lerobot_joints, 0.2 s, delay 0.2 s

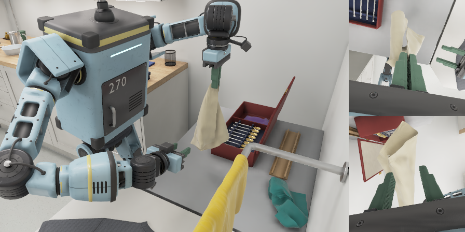R joints 58 57 -72 108 141 -39 -87, 389 -105 208, 1 96 -27, -100 1 -1, 40. L joints 113 16 -83 87 103 -102 -107, 442 37 399, 0 0 -100, 0 -100 0, 2. Torso joints 511. Base. Camera 747 -718 750, -45 73 -50, 86 51 -2
{"right_j1.pos": 58.0, "right_j2.pos": 57.3, "right_j3.pos": -71.5, "right_j4.pos": 108.1, "right_j5.pos": 141.4, "right_j6.pos": -39.5, "right_j7.pos": -86.5, "right_grip.pos": 36, "left_j1.pos": 113.3, "left_j2.pos": 15.9, "left_j3.pos": -82.5, "left_j4.pos": 86.8, "left_j5.pos": 103.3, "left_j6.pos": -102.0, "left_j7.pos": -107.1, "left_grip.pos": 2, "t1.pos": 510.7, "forward.pos": 0.0, "left.pos": 0.0, "turn_left.pos": 0.0}

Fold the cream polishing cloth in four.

{"right_j1.pos": 58.0, "right_j2.pos": 57.3, "right_j3.pos": -71.6, "right_j4.pos": 108.1, "right_j5.pos": 141.3, "right_j6.pos": -39.4, "right_j7.pos": -86.5, "right_grip.pos": 36, "left_j1.pos": 113.4, "left_j2.pos": 15.9, "left_j3.pos": -82.5, "left_j4.pos": 86.8, "left_j5.pos": 103.3, "left_j6.pos": -102.0, "left_j7.pos": -107.1, "left_grip.pos": 0, "t1.pos": 510.8, "forward.pos": -0.1, "left.pos": -0.1, "turn_left.pos": 0.0}
